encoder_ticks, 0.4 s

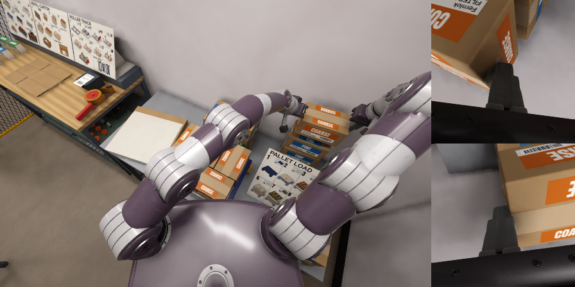R joints 47 39 -1 90 14 40 -31, 436 -542 381, 27 -6 -96, 42 91 6, 0. L joints -46 59 12 45 37 21 -19, 520 -366 371, 33 -67 -67, 66 67 -34, 0. Torso joints 782. Base. Head 0 58. Camera 12 -5 944, 53 0 -85, 0 -100 0
2581,2488,2036,3067,2204,2506,1692,0,1520,2716,2184,2559,2467,2290,1828,0,782,0,0,2048,2048,2709

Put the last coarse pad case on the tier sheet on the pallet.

2522,2372,2081,3221,2231,2420,1719,0,1565,2473,2448,2634,2714,2250,1539,0,782,0,0,2048,2046,2708
